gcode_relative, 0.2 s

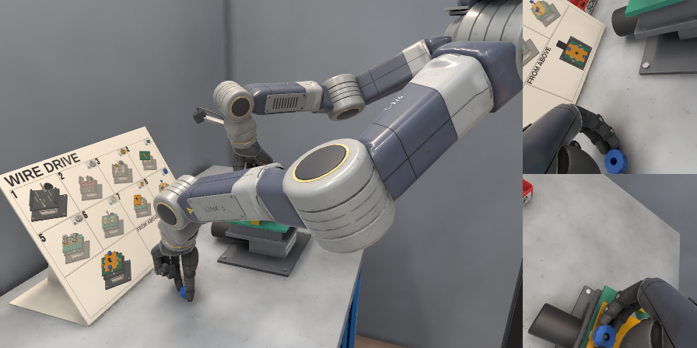R 536 -3 137, 3 22 -98, -13 -97 -22, 20, tips 13 28 124, 23 63 125, 6 63 125, -10 43 56, -22 42 51. L 562 230 19, -9 9 -99, -70 70 13, 33, tips 15 -23 125, 24 -70 126, 6 -71 125, -10 -40 66, -22 -39 59. Base. Camera 190 797 486, 34 -88 -33, -93 -35 0

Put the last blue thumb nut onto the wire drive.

T1 G91 G1 X0.3 Y-0.3 Z-0.2 A-0.1 B-0.1 C-0.3 S5.0
T2 G91 G1 X0.0 Y0.0 Z0.0 A0.0 B0.0 C0.0 S32.8
